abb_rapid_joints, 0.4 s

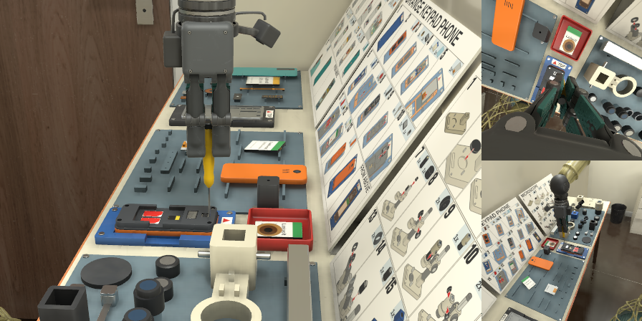R joints 120 40 48 118 -77 -61 60, 638 -154 132, -1 0 -100, 13 -99 0, 6. Torso joints 677. Base. Camera 726 -852 404, -6 92 -39, 100 7 0
MoveAbsJ [120.0,39.5,48.2,118.3,-77.4,-61.3,59.5], vmax, fine, tool0;
g_MoveTo 6.3;
Set_torso [677.0];
Set_base [0.0,0.0,0.0];

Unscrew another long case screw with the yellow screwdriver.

MoveAbsJ [123.1,37.8,43.8,118.4,-75.1,-58.2,105.7], vmax, fine, tool0;
g_MoveTo 0.0;
Set_torso [676.2];
Set_base [-0.1,0.0,0.0];
